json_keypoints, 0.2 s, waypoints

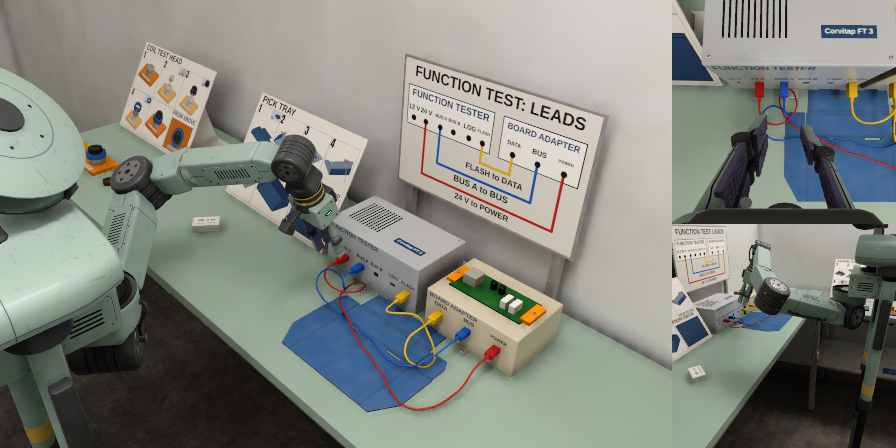R 706 -43 153, 37 0 -93, 0 -100 0, 40. Base. Camera -49 -868 909, 58 62 -53, 73 -68 0
{"arm": {"points": [661.6, -43.0, 264.8, 705.7, -13.3, 153.1, 705.6, -73.4, 153.3]}, "base": [0.0, 0.0, 0.000]}

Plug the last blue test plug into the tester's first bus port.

{"arm": {"points": [631.6, -43.3, 284.3, 674.3, -13.0, 172.2, 674.7, -73.1, 172.2]}, "base": [-0.2, 0.4, 0.000]}
